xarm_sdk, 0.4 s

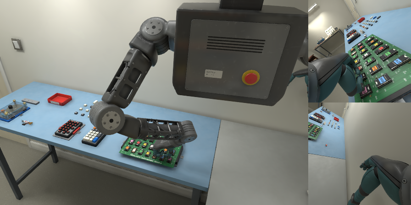R 353 -382 308, 1 -1 -100, 64 77 0, 96, tips 15 -12 123, 21 106 124, 4 106 125, -13 107 122. L 41 209 30, 0 0 -100, -11 -99 0, 2, tips 18 -34 107, 18 -57 108, 7 -44 74, -10 -40 66. Base. Camera -721 81 803, 83 19 -52, 23 -97 1
right.set_servo_cartesian([352.5, -381.7, 307.7, 179.9, 0.6, 140.0])
right.set_gripper_position(850)
right.move_thumb(14.9, -12.0, 123.1)
right.move_index(21.1, 105.6, 124.2)
right.move_middle(4.0, 106.3, 125.3)
right.move_ring(-12.5, 106.7, 121.6)
left.set_servo_cartesian([40.6, 208.7, 30.5, -179.9, 0.1, -6.0])
left.set_gripper_position(16)
left.move_thumb(17.6, -33.7, 106.8)
left.move_index(18.4, -57.2, 108.4)
left.move_middle(6.6, -43.9, 74.3)
left.move_ring(-10.1, -40.4, 65.9)
base.move(0.0, 0.0, 0.0)

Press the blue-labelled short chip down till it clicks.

right.set_servo_cartesian([352.5, -381.6, 307.6, 179.9, 0.6, 140.0])
left.set_servo_cartesian([40.4, 208.7, 18.3, -179.9, 0.1, -6.0])
left.set_gripper_position(0)
left.move_thumb(17.6, -36.2, 105.7)
left.move_index(19.0, -54.3, 107.3)
left.move_middle(5.6, -43.9, 74.3)
left.move_ring(-10.1, -40.4, 66.1)
